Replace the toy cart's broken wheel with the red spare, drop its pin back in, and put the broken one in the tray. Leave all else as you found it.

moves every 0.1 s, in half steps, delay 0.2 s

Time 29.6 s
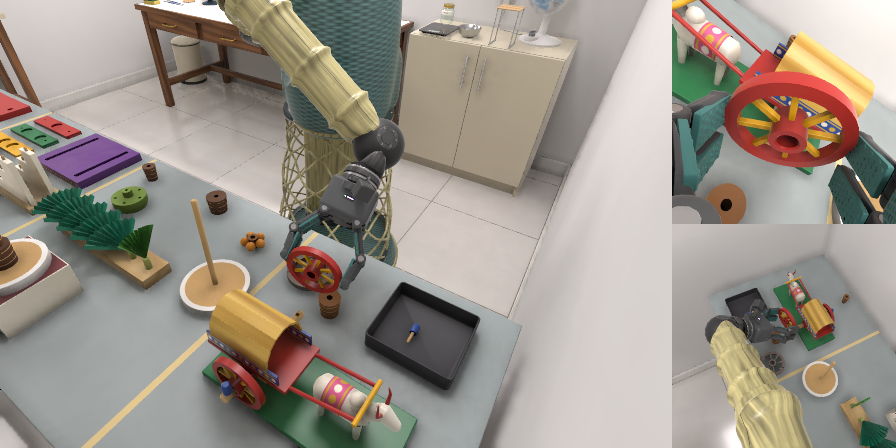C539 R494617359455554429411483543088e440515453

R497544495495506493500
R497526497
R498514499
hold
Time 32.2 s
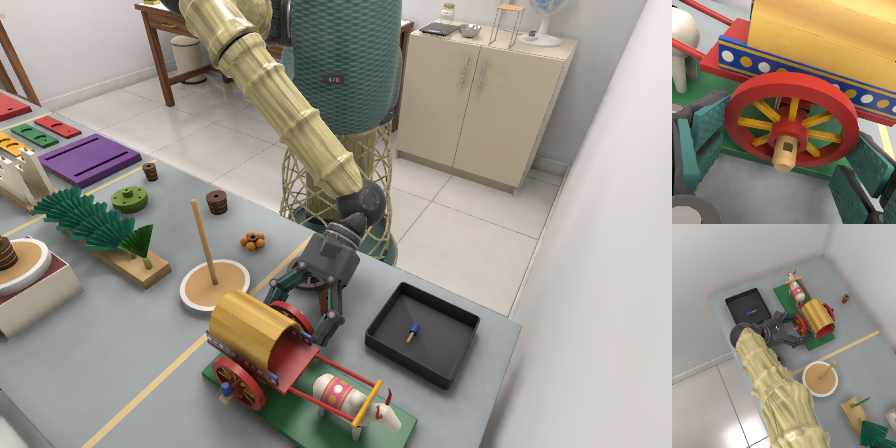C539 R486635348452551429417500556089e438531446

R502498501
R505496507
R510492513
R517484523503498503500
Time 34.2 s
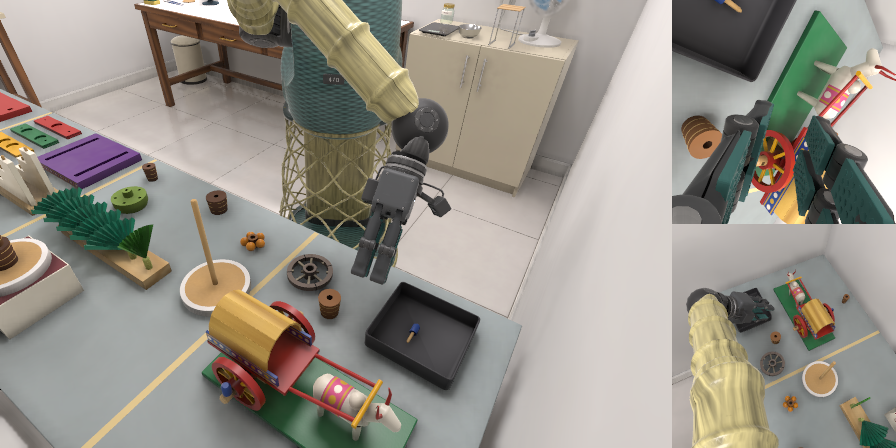C539 R517612357468572438486432428030e455508457

R551510493537442542500
R549518495537440542500
R546524495536438541500
R539536497533440536500
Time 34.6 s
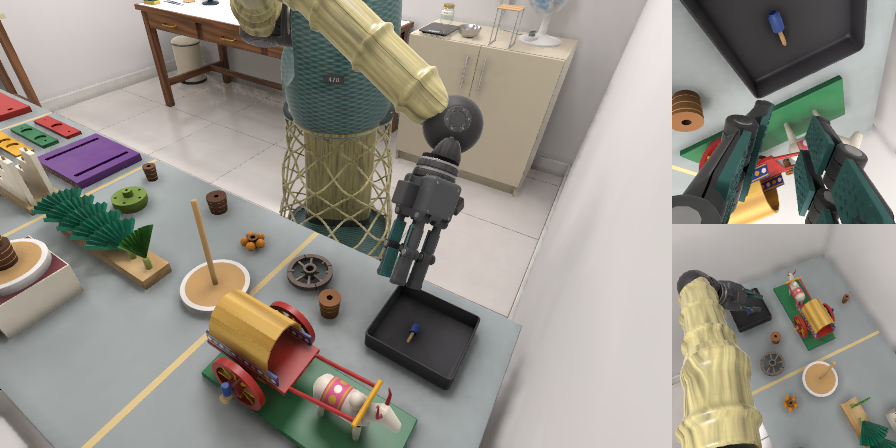C539 R528613356469578446540459418030e461513454

R531546497531446529500
R520550498523460522500
R513550500514472514500
R507538501508486506500
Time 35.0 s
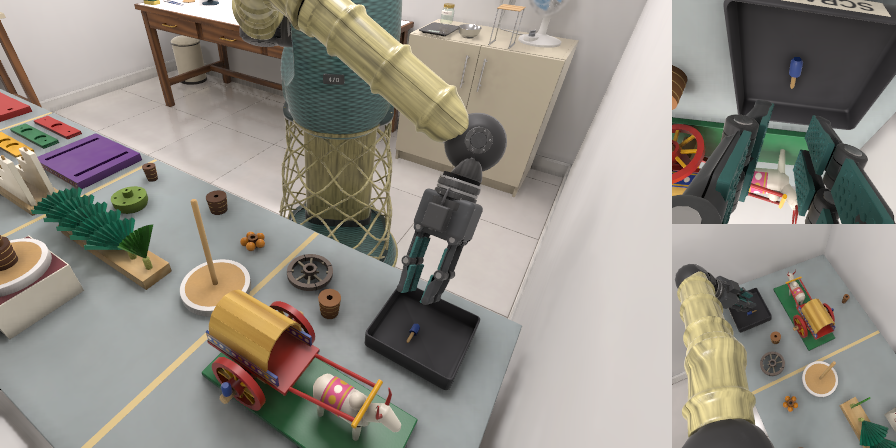C539 R536622355470583453578493437030e467524450

R502522501
R500510500
hold
hold
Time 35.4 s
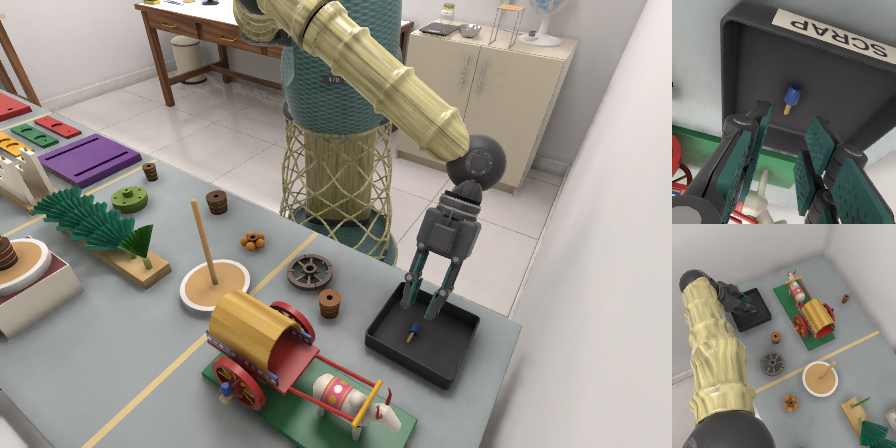C539 R537629355470584455583500444030e469530448

hold
R497504497
R497512495499498502500
R493522489
R492528485
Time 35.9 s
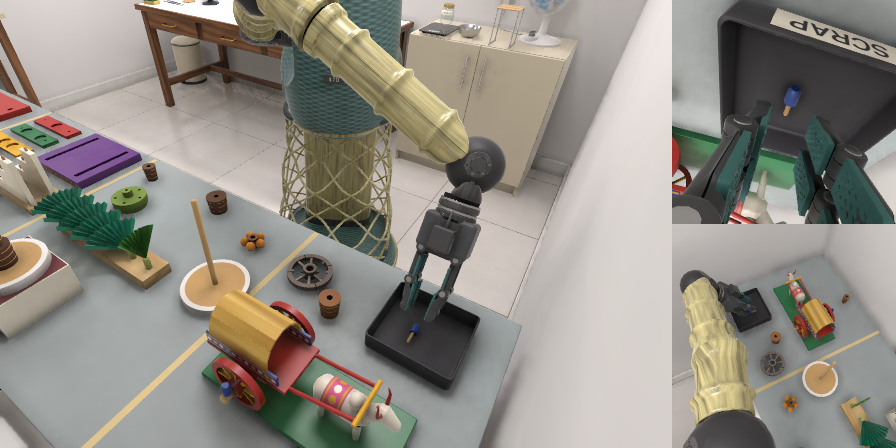C539 R537630354470584455583500444030e469530448

R492530485
R493528489
R495520493
R497514497
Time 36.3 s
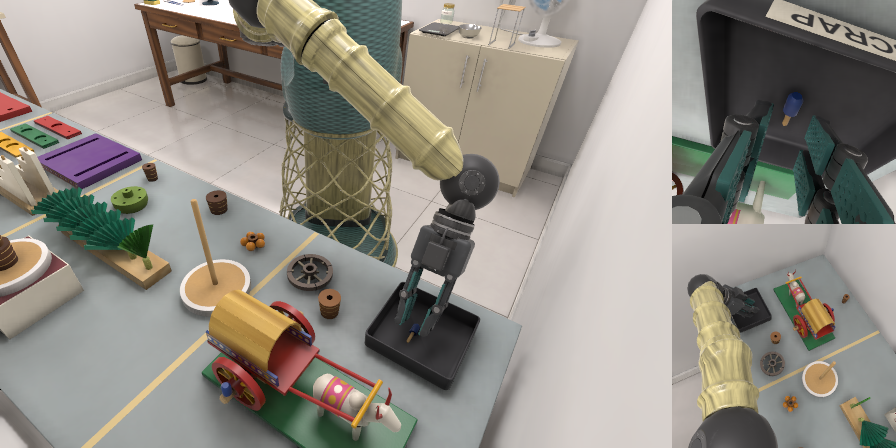C539 R535636351470584454584500445030e469535447

R500510500
R500506500
R500504500
R500500500500500500478
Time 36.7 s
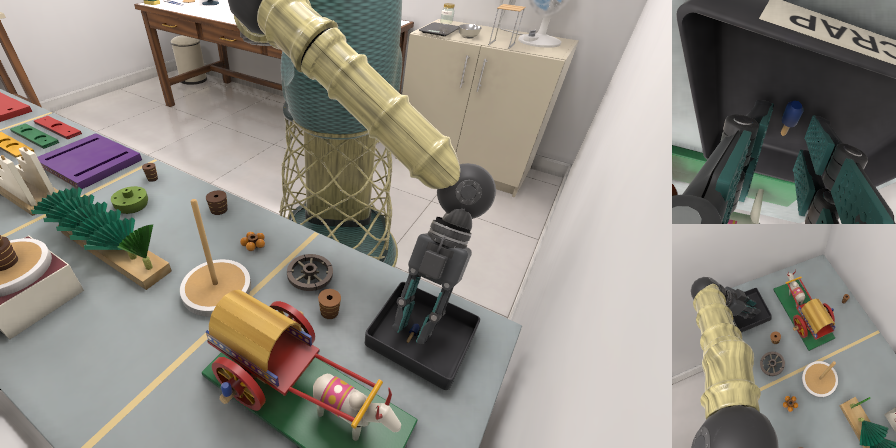C539 R535639351470584454584500445030e469537446

hold
hold
hold
hold
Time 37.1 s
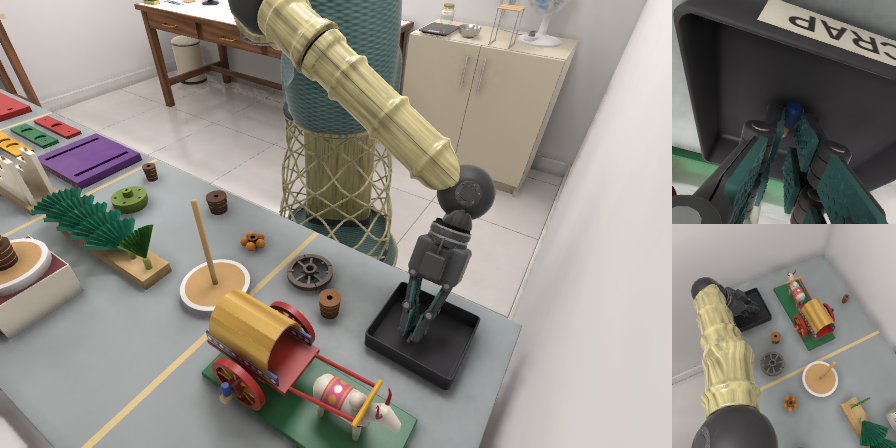C539 R535639351470584454584500445012e469537446

R499500502500500500495
hold
hold
hold
R500492500
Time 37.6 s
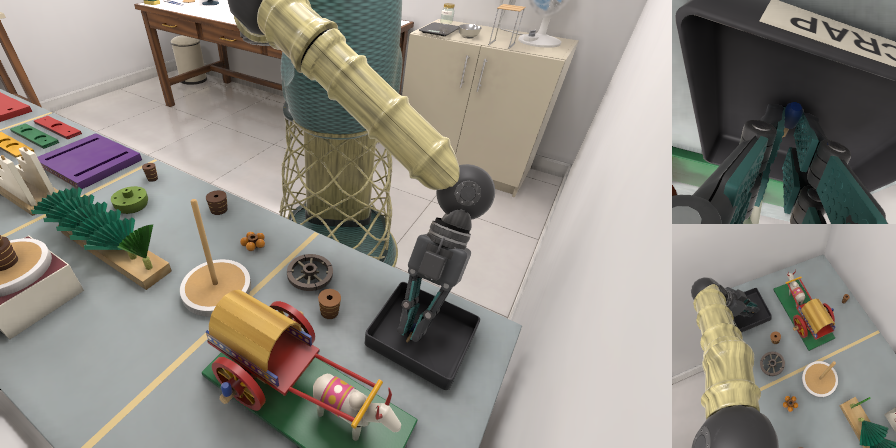C539 R535639351470584454584500445012e469537446

R502480501498502499500
R502462501497506497500
R499450502494512495500
R495442503486524486500e493452515
R490440505477538475500
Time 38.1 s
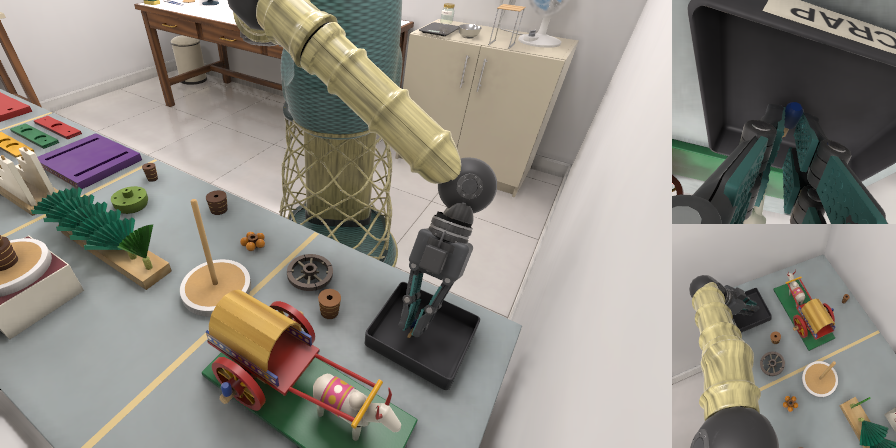C539 R535635351470584454582498443012e469535446

R481446510469548466500
R471456515465552457500
R463468519465552452500
R459476520466550450500
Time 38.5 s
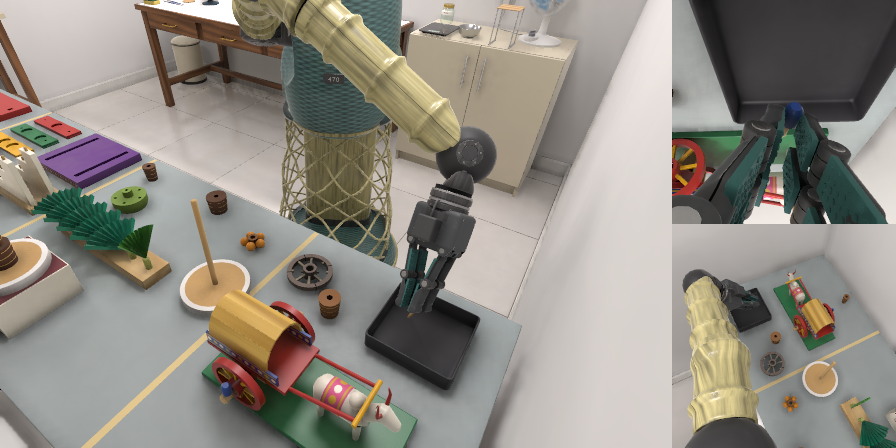C539 R533623352471580448562474426012e465523450

R458486522467548449500e434470512
R458490522469550447500e430482509
R455494519472552447500
R457494516473554448500
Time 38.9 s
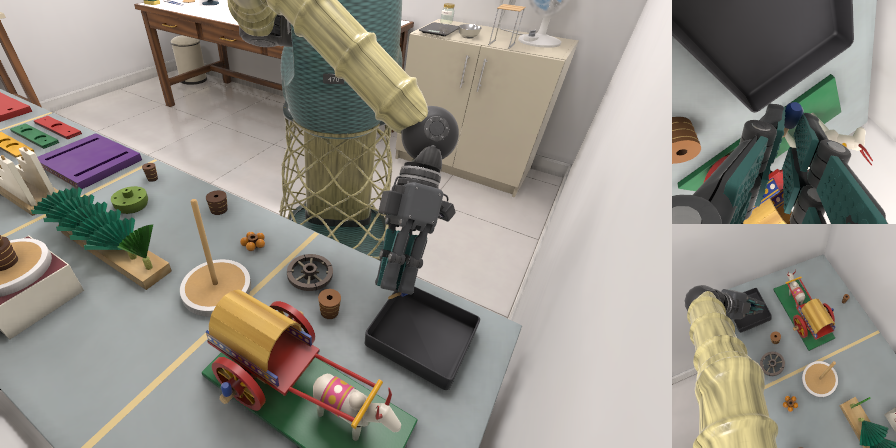C539 R524617357478574437516439423012e453513454

R459498515473558448500
R458502512473562448500
R457504508472564450500
R458506506471566451500
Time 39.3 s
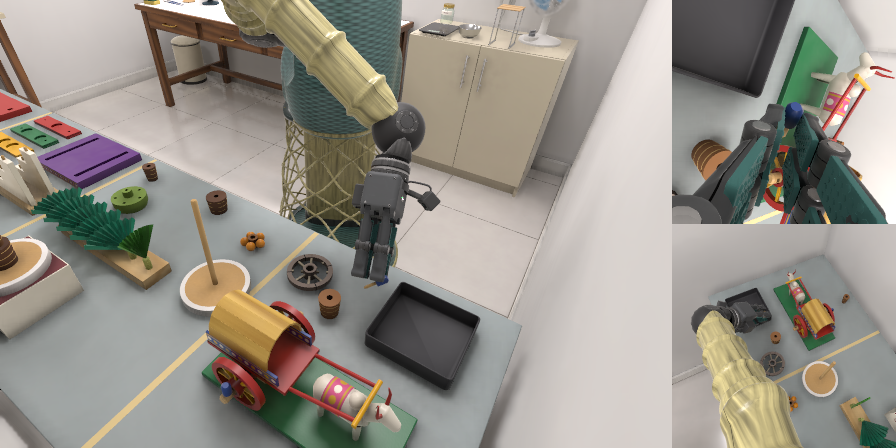C539 R514616360479568430460429443012e442511455

R461508503471568451500
R459510499468568452500
R459512496465564452500
R460516492462562452500
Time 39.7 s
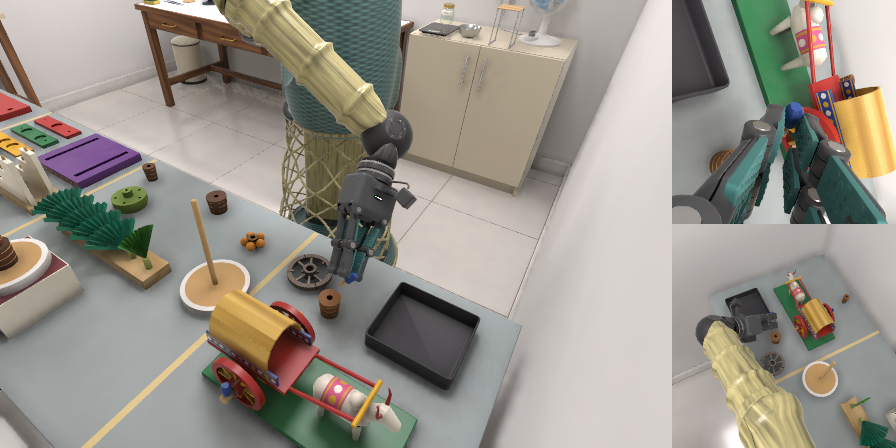C539 R505617362469562428417445489012e436516453

R463518485464554456500
R467518480467544462500
R473518479475530471500
R477514478485518484500
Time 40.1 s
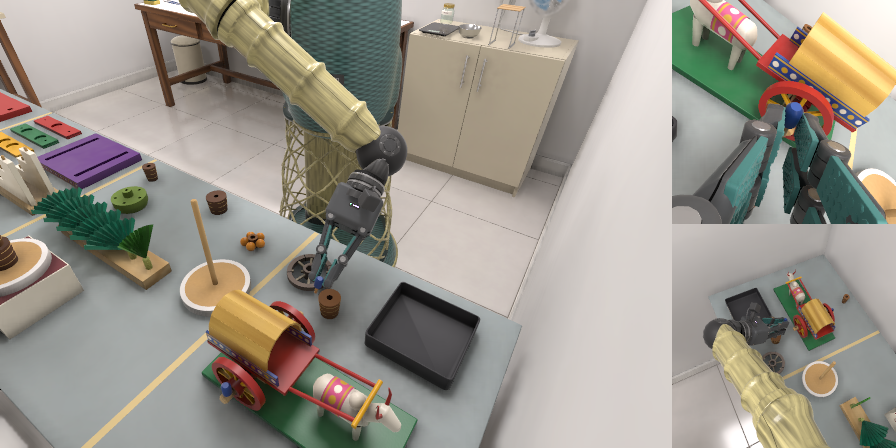C539 R496620360457556430410482540012e432525450

R484512481491508492500
R493508486497502497500
R495504493
hold
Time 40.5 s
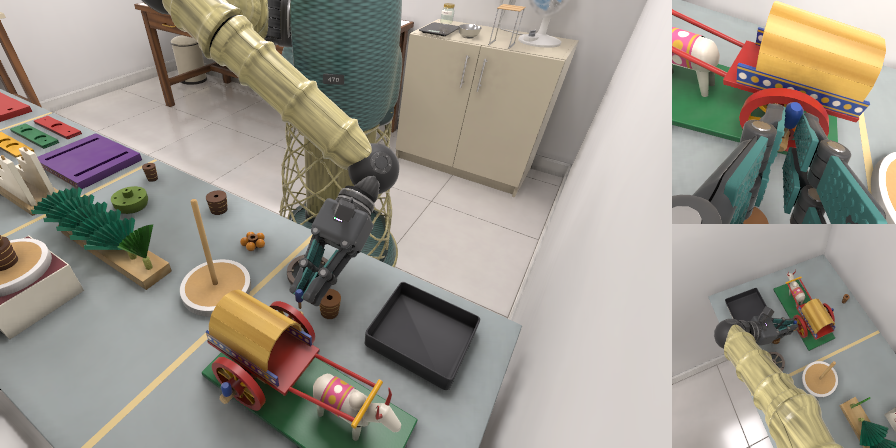C539 R491624355454554429417501556012e429531448

hold
hold
R500502500
R500506500
R498510499501500498500
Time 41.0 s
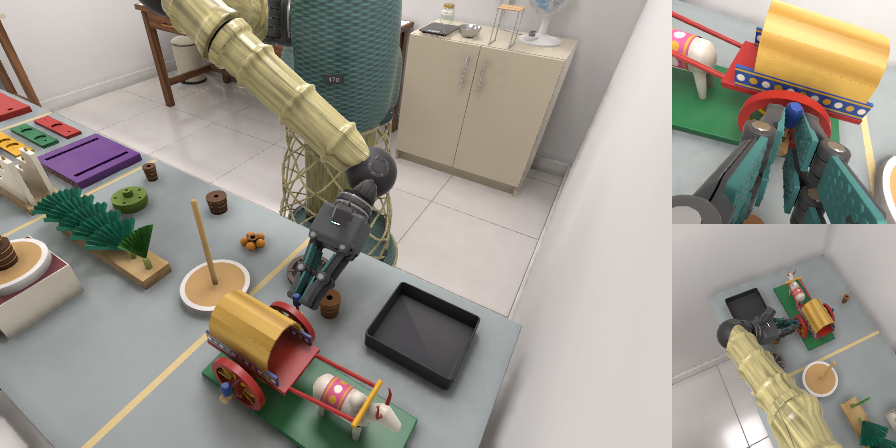C539 R490624354454554429417501556012e429531448

R500510500
R499510502
R500510500
R500512500
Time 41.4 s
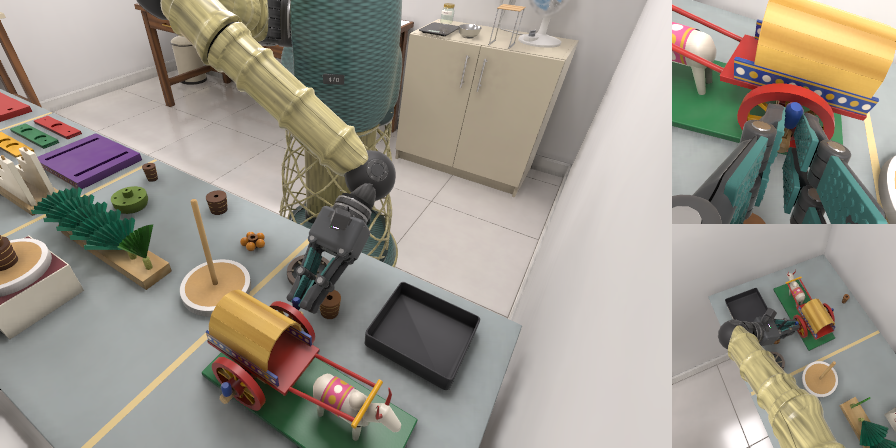C539 R490627354454554430417502556012e429532447

R500510500
R502510501
R502510501
R500508500
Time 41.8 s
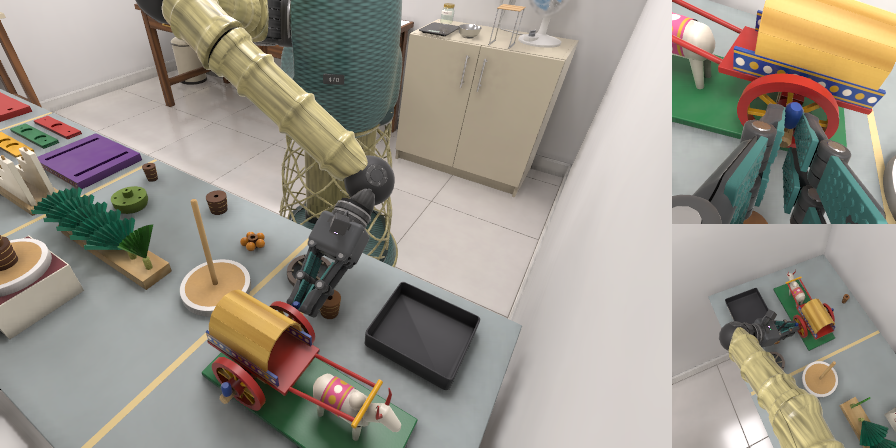C539 R490629354454554430417502556012e429534447

R500504500
hold
hold
hold
R500500500500500500518
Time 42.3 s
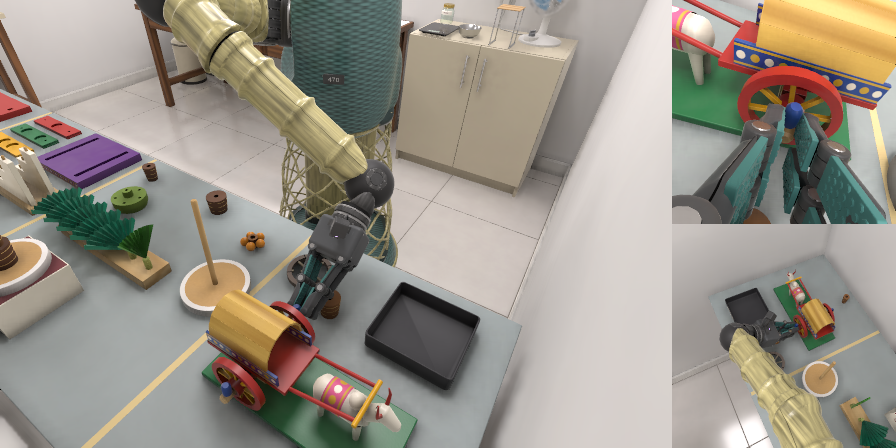C539 R490631354454554430417502556012e429535446

hold
hold
hold
hold
hold
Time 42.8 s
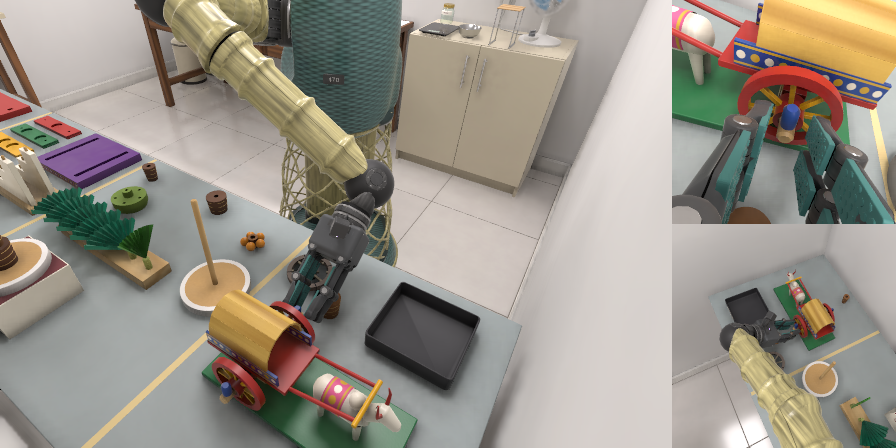C539 R490631354454554430417502556030e429535446

R503496503
R506492508
R510484516502498501500
R515474523502496504500
R518468528508488509540
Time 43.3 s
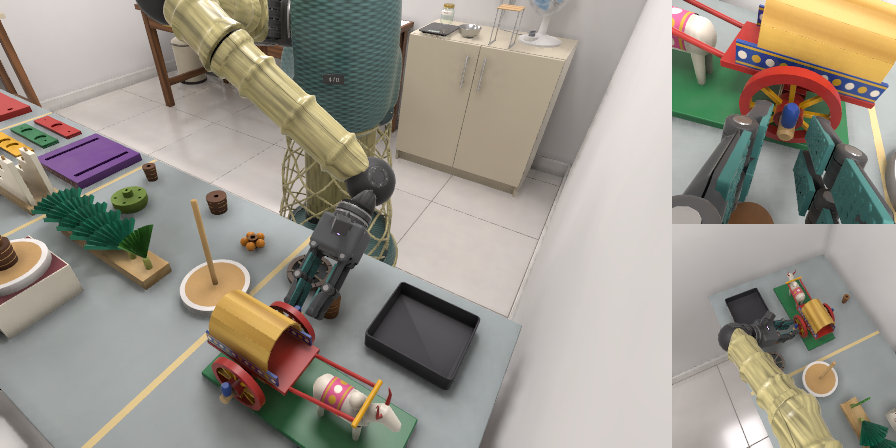C539 R491630355454555430417501555030e429534447

R521468531516476519540
R518470528524460528540
R516474524530448536540
R512480520530440542533
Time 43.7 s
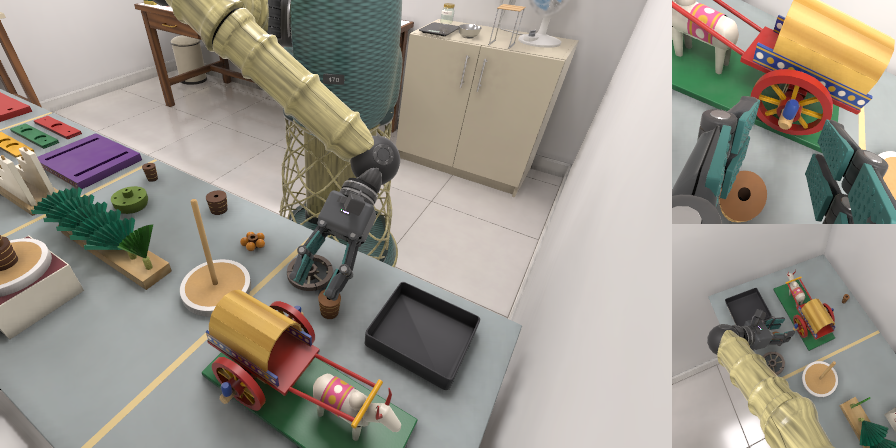C539 R495623361459556428410488542063e429527449

R510484519529434543500
R507484519527432542500
R504484520525430542500
R504486520521428544500
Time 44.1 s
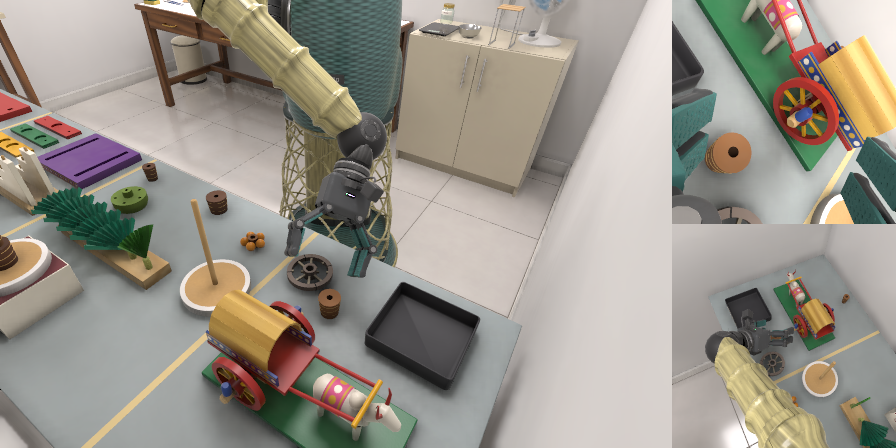C539 R498619366475562425411455492104e426516455

R503486521518428544500
R500488521515430544500
R499488523512430544500
R496488526512430544500
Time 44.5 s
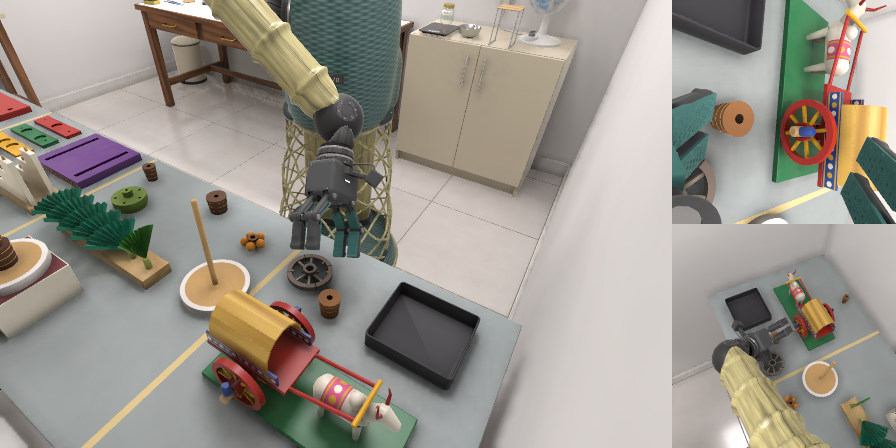C539 R498616370494568426449435444104e422504462

R494488526511430549500
R491490529508432552500
R488494529509434555500
R485496530510440553500
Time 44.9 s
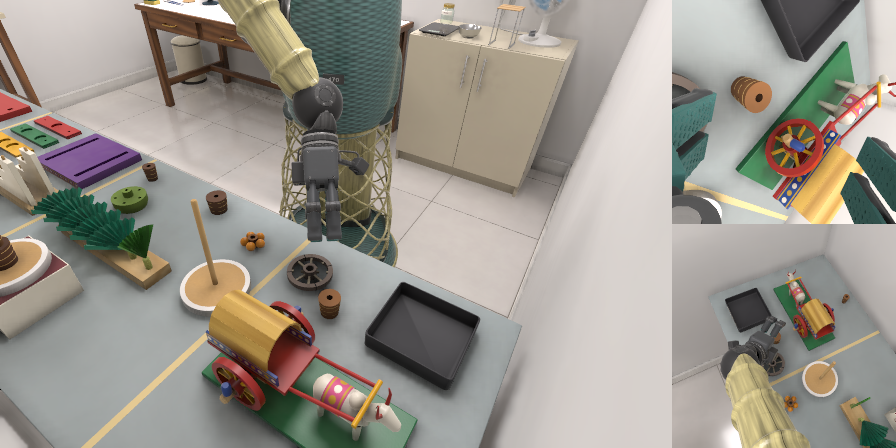C539 R497613376507573432510432427104e424492471

R484500528511446552500e591446541
R484504528510448550500
R484510525511450546500
R485516524512452544500
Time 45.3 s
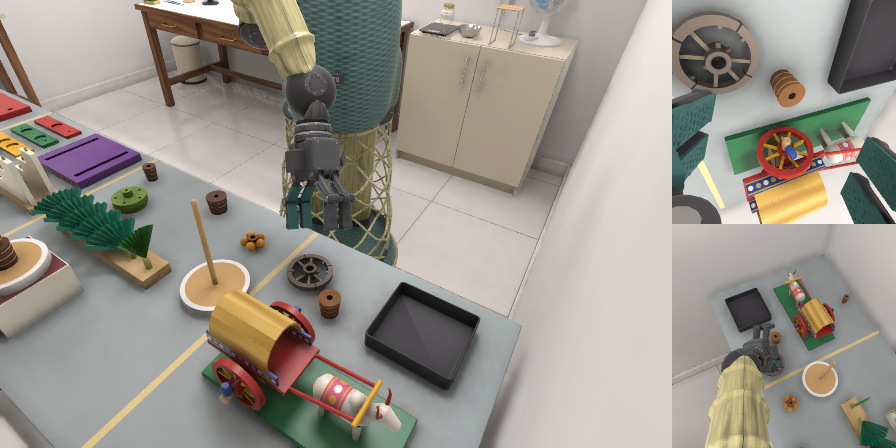C539 R494613382505580441565452440104e441479481

R488522521511450543500
R490532518513446540500
R491538513513448534500
R494540508509460526500
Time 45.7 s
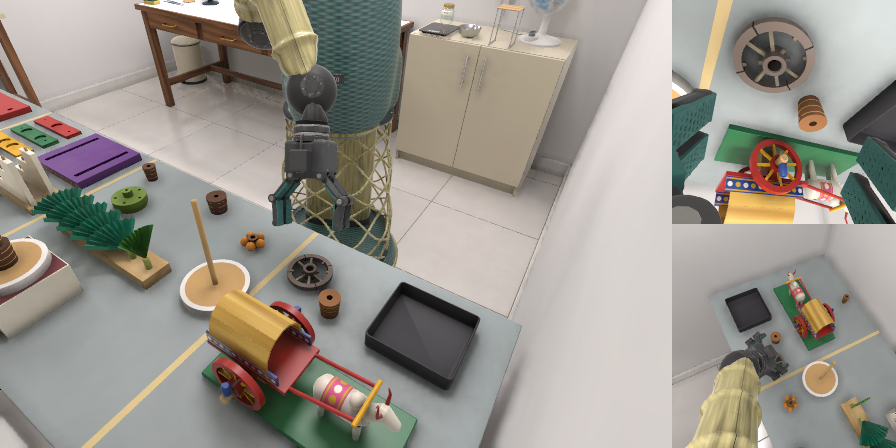C539 R491617388499585448593483469104e447476483

R499536504505476515500
R503524503
R502514501502498501500
hold
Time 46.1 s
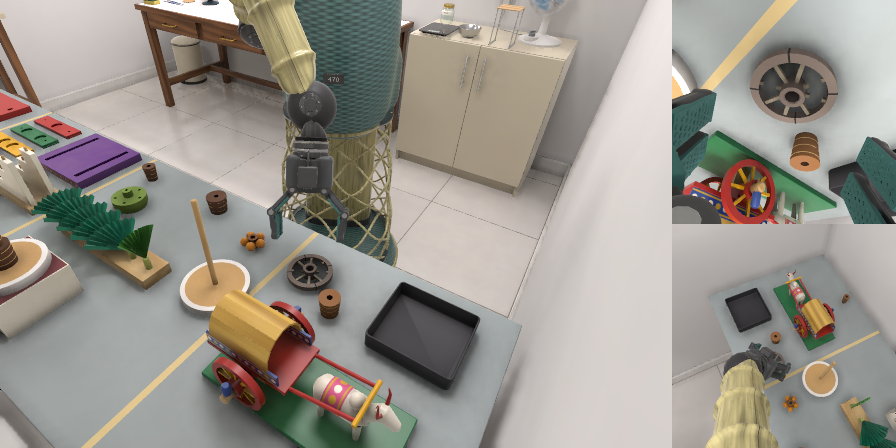C539 R490625389497588453600500494104e443482477

hold
hold
R501506496498500499497
R501516490
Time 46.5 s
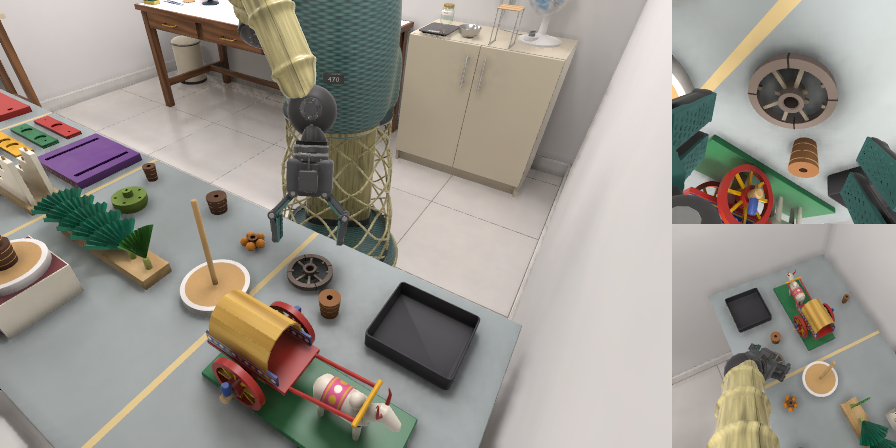C539 R490626389497588453600500494104e443483476

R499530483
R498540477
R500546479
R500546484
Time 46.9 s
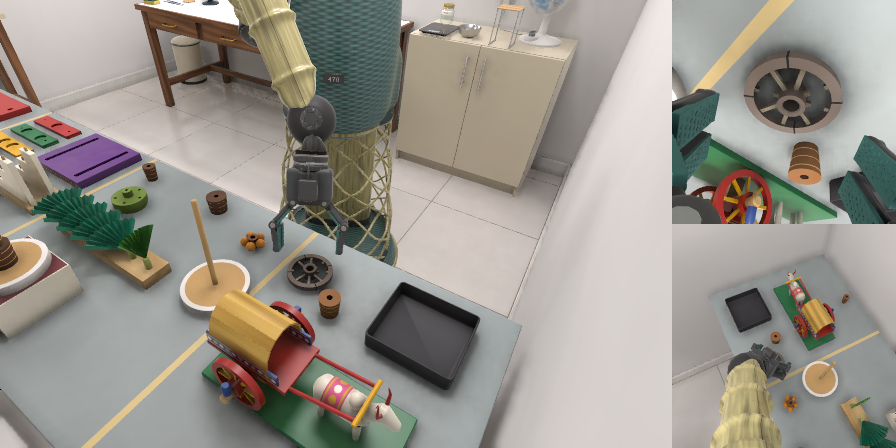C539 R490631386497588453600500494101e444486473

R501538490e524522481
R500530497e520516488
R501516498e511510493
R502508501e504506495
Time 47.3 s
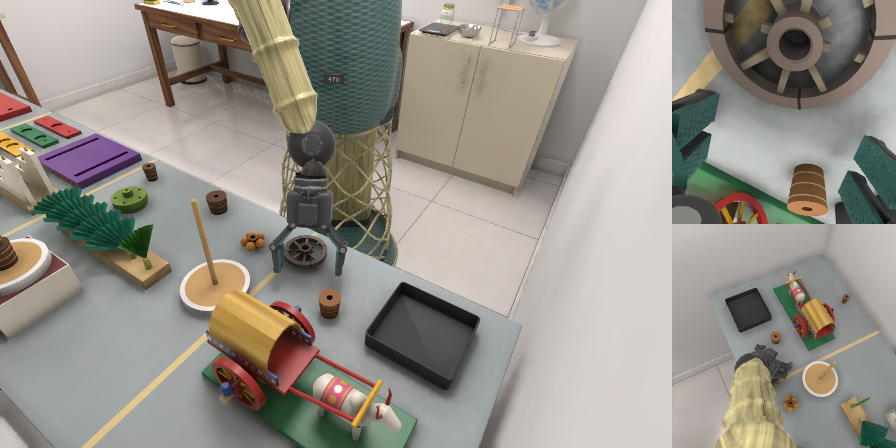C539 R489641383497588453600500494101e448492467

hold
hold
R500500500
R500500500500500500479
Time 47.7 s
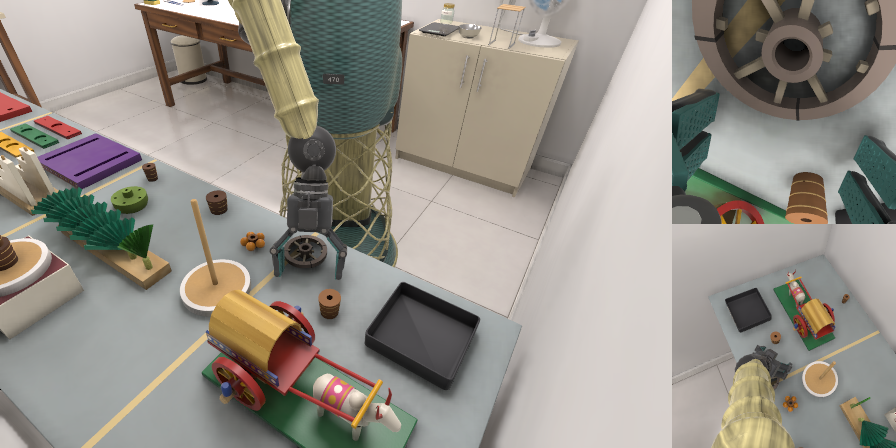C539 R490642383497588453600500494101e449494466

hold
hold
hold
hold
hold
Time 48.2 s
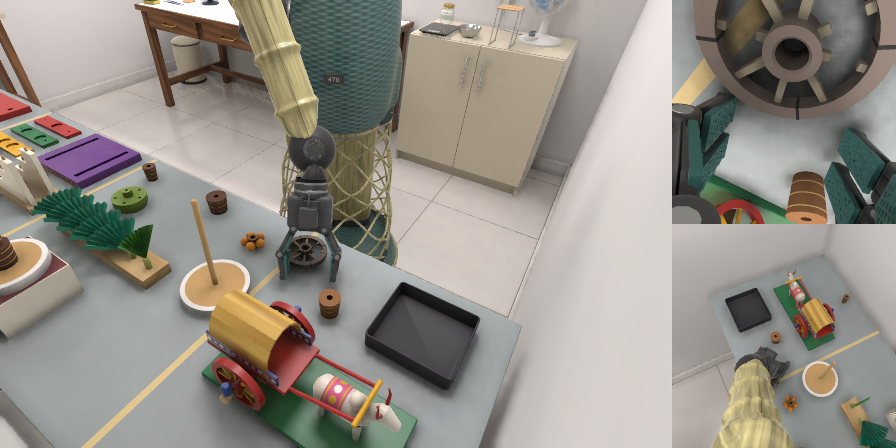C539 R490642383497588453600500494080e449494467

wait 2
R501492498500500500524
R500482500
R498470509
R497462519
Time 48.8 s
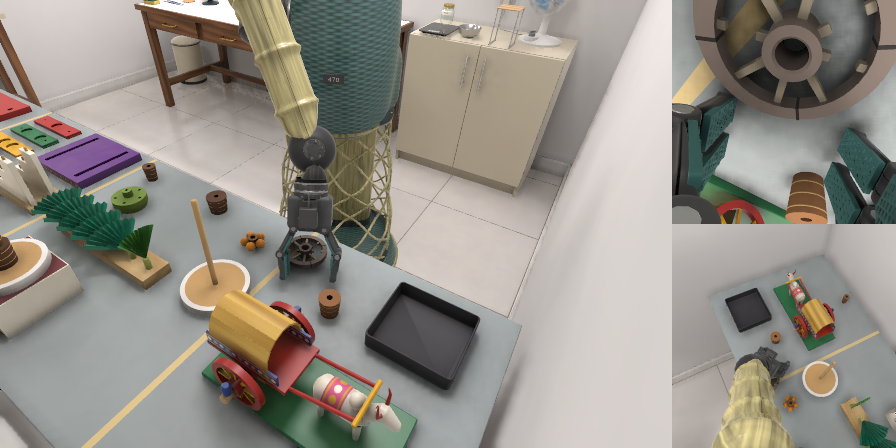C539 R490642383497588453600500494083e449493467

R496464536
R491470550
R490476558
R492480556
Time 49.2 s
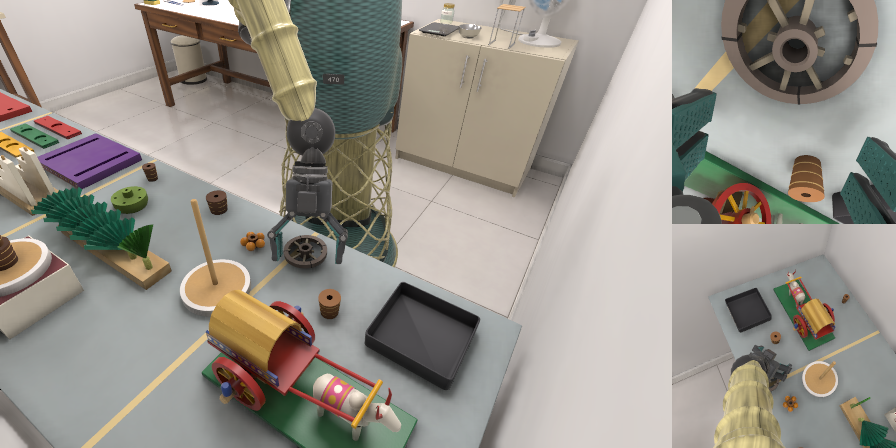C539 R489635388497588453600500494104e447487472

R495486543
R496492526
R498498512e506492508
hold
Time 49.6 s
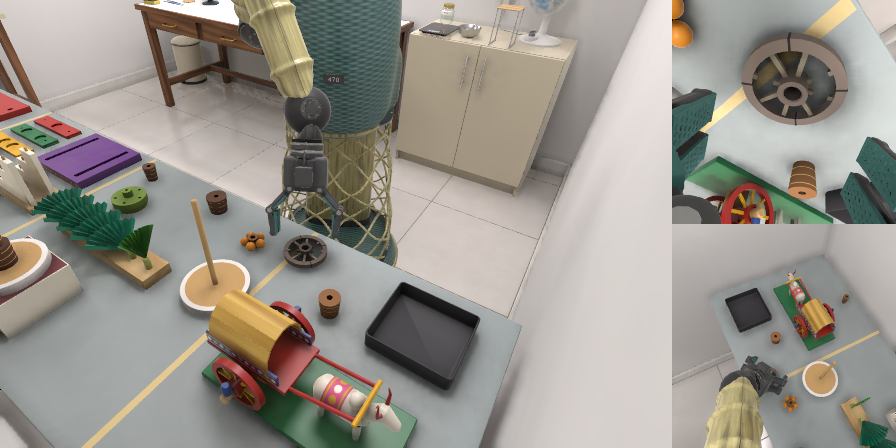C539 R487630399497588453600500494104e445480479

hold
hold
hold
hold
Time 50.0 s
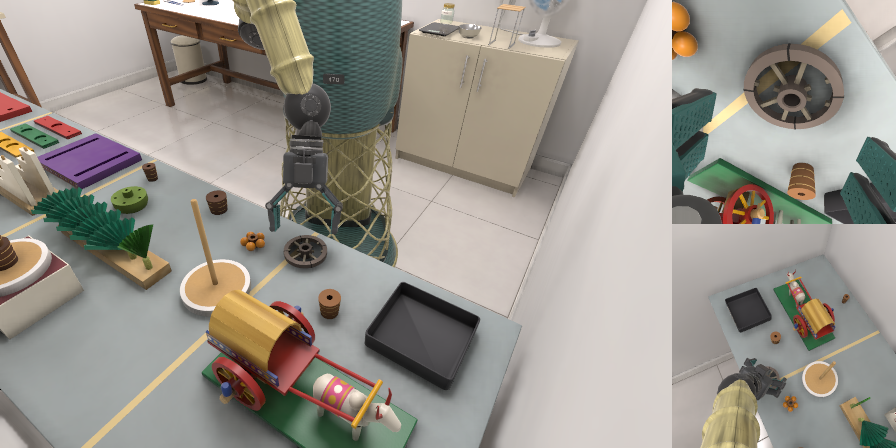C539 R487630400497588453600500494104e446479480

R500508497500500500497
R500520494
R499534492
R499544489
R499544492
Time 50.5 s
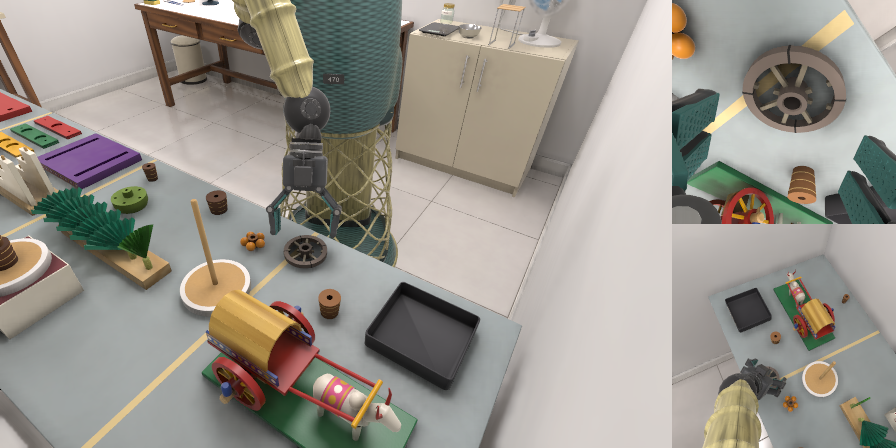C539 R487632400497588453600500494101e446481478

R500536497
R500522500
R500510500
R500504500
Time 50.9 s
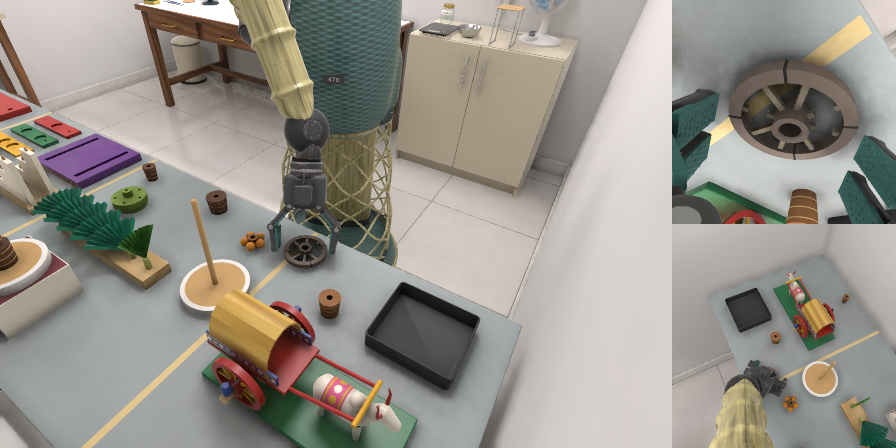C539 R487641398497588453600500494101e446487472

hold
hold
R500498500502500501479
hold
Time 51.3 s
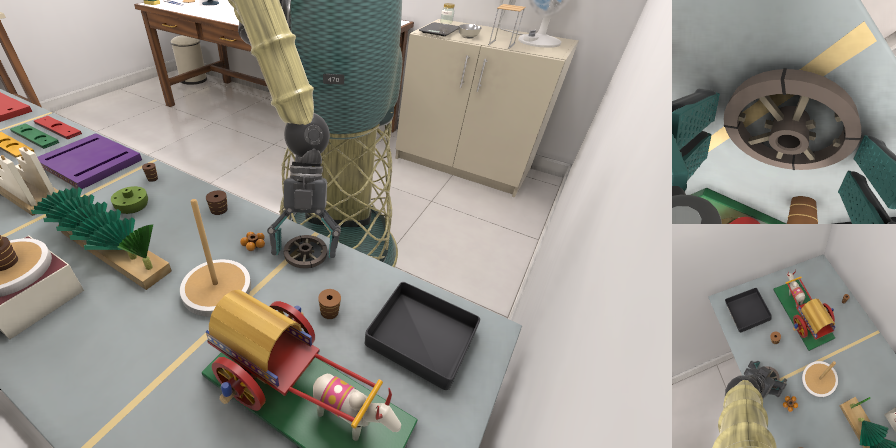C539 R487643398497588453600500494101e446489471

R502500501500500500500
hold
R500500500
hold
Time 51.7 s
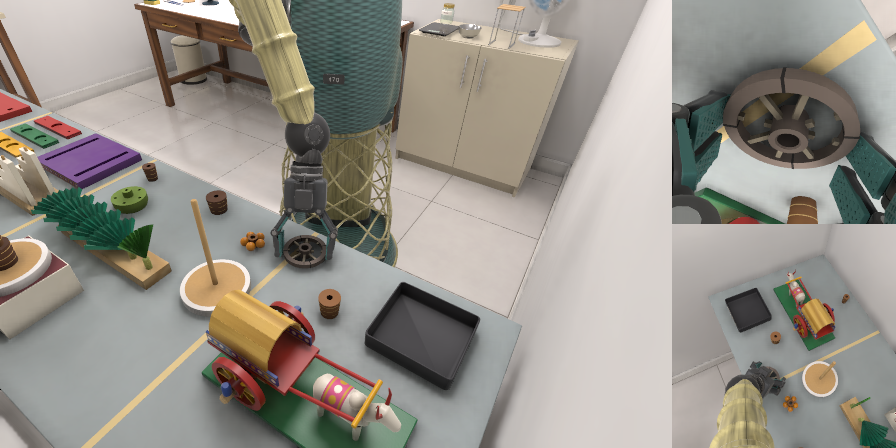C539 R487642398497588453600500494089e447488471

hold
R500492500
R500480500
R504462498
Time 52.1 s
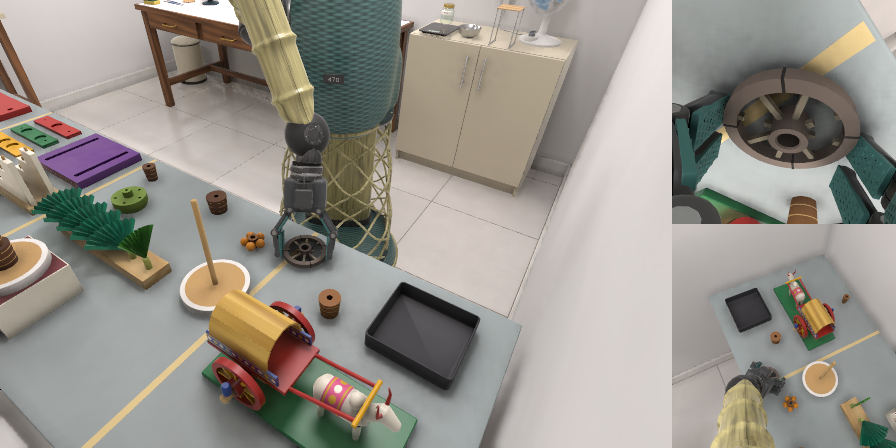C539 R487642398497588453600500494089e447488471

R509446492
R522434480e503468531
R537430466e487482518
R551442449500504500500
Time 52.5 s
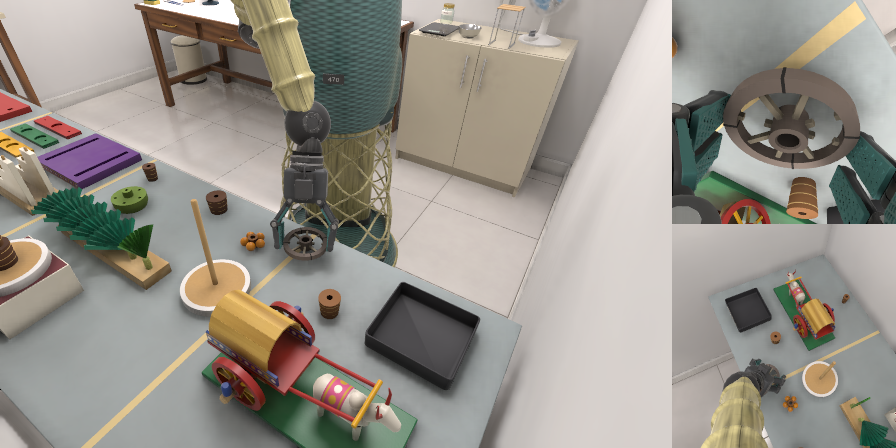C539 R487635397497588453600500494089e449483476

R565454432500508500500
R576468423500512500500
R578478417498516499500
R578486417497522500500e566550459
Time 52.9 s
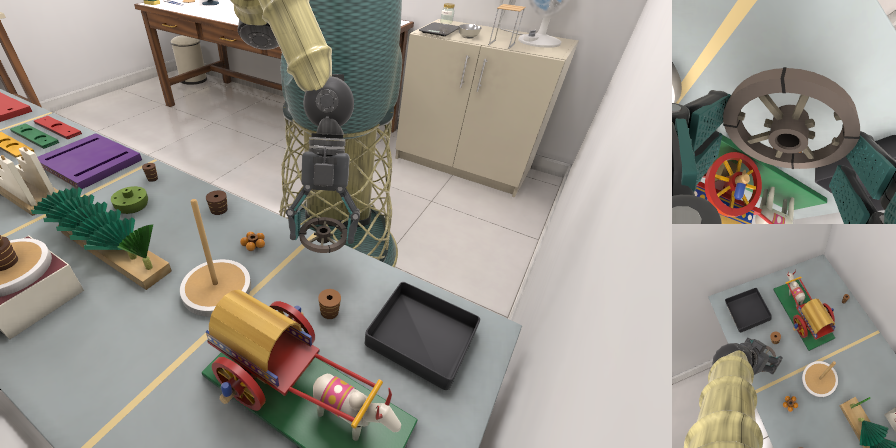C539 R498622386495589454600500491089e447483475

R580494416497526500500e582556459
R580502416497530500500e587566459
R578512417496534499500e593578458
R575526427496534499500e590590459
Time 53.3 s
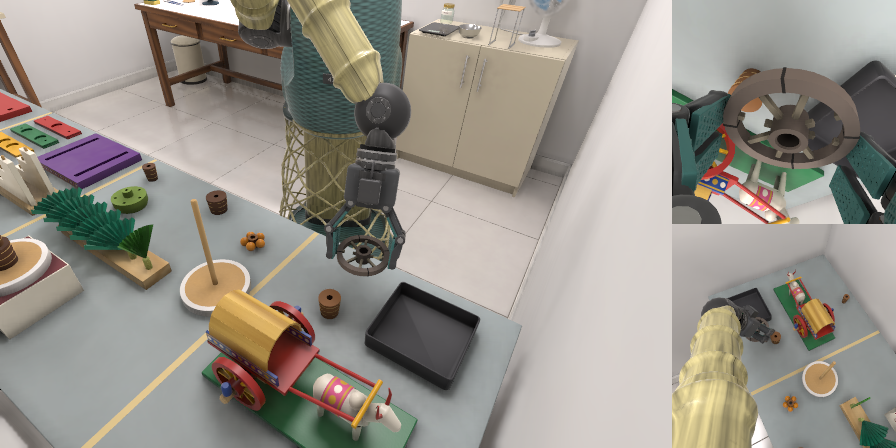C539 R515618368488589456597501475089e459495466

R570538436497532500500e564606455
R553544453497524500500e535606453
R532546469497516500500e519584466
R516536485497510500500
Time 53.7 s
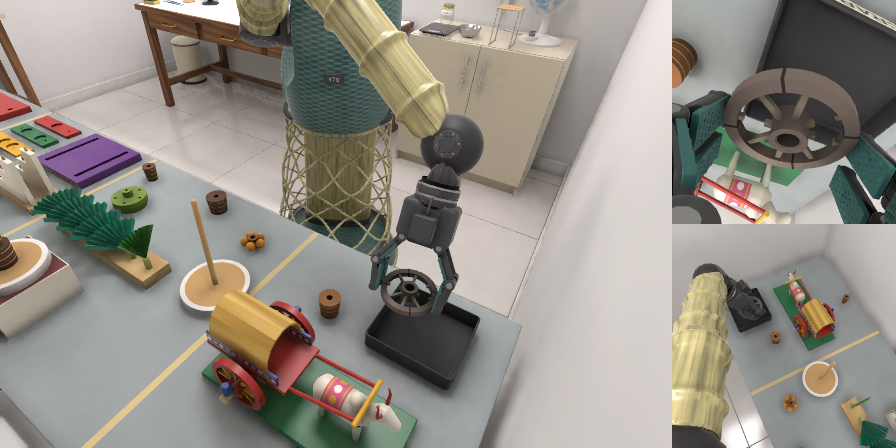C539 R532623352477589460587500451089e476516456

R507522495
R503510500497500500500
hold
hold
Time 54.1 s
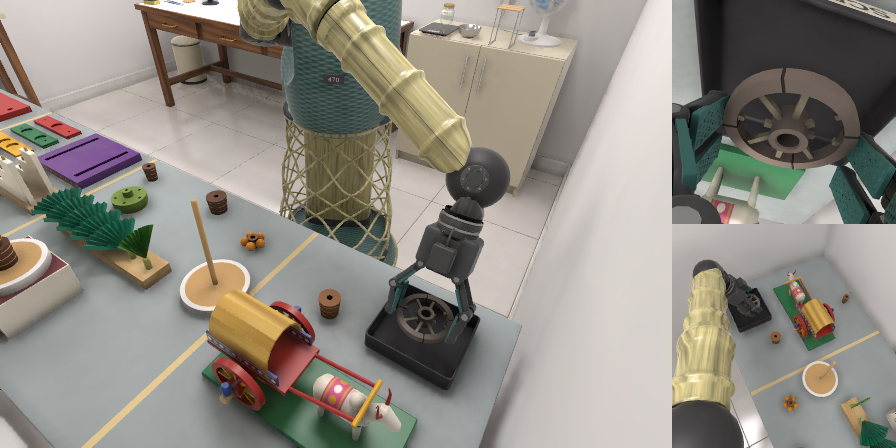C539 R537631348474589462583500444089e480529451

hold
R498504499
R495512496e489516491
R494524495500502500500e480532483
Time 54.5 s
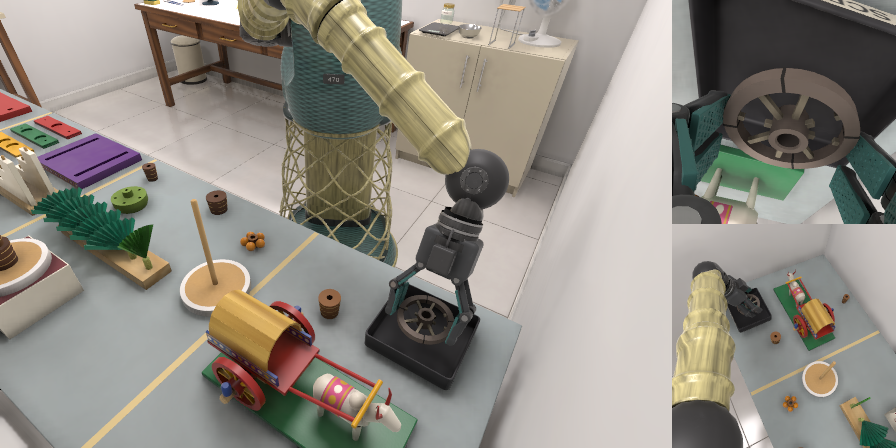C539 R537631348474588461583500444089e480529451

R495534493
R498536496
R501530498
R500520500
